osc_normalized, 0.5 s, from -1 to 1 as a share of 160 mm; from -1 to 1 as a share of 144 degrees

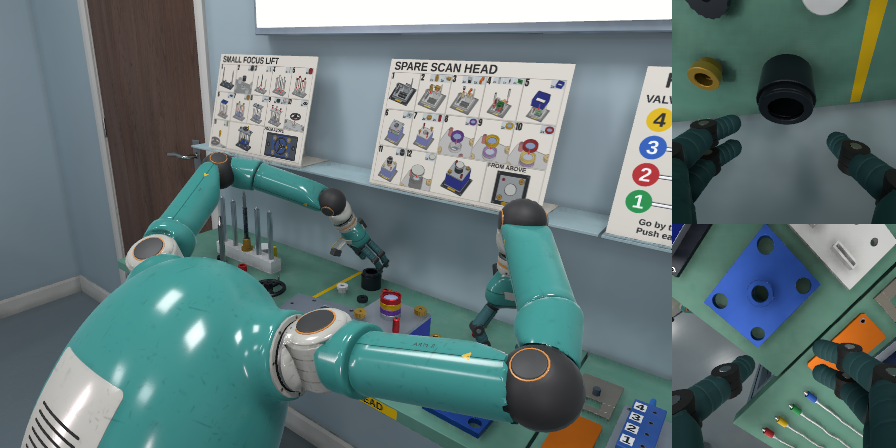R 369 -418 154, 1 0 -100, 71 -71 1, 48, tips 0 -33 145, 12 32 147, -12 32 146. L 653 75 81, 55 -15 -82, 26 97 -1, 71, tips 0 45 145, 12 -43 147, -12 -44 147. Base. Camera -390 -673 651, 72 61 -34, 65 -76 0

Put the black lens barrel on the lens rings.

[0.000, 0.000, 0.000, 0.000, 0.000, 0.000, 0.24, 0.000, 0.000, 0.000, 0.000, 0.000, 0.000, 0.000, 0.000, 0.000, -0.002, 0.013, -0.218, 0.025, 0.080, 0.001, -0.14, 0.000, 0.000, 0.000, 0.000, 0.000, 0.000, 0.000, 0.000, 0.000, 0.000, 0.000, 0.000]
